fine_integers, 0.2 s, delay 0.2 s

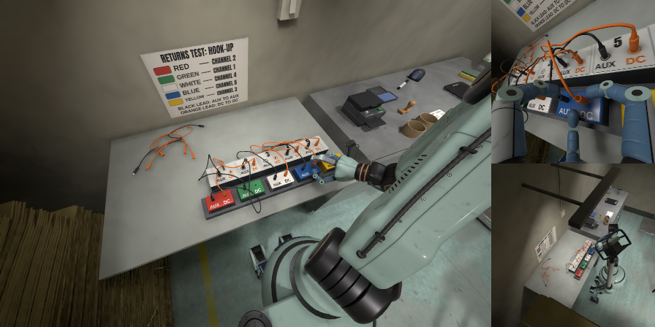R 286 -174 955, 72 50 -48, -16 -56 -81, 42, tips 0 -29 133, 25 15 132, -25 15 132. Base. Camera 39 189 1503, 51 -17 -85, -31 -95 0
28568,-17388,95546,-20868,6305,-8046,4250,0,-2950,13339,2516,1500,13248,-2501,1460,13246,0,0,0

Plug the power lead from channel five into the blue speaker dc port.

28669,-17569,96079,-20871,6453,-8000,4094,0,-2892,13331,2463,1495,13235,-2472,1438,13246,-3,4,1
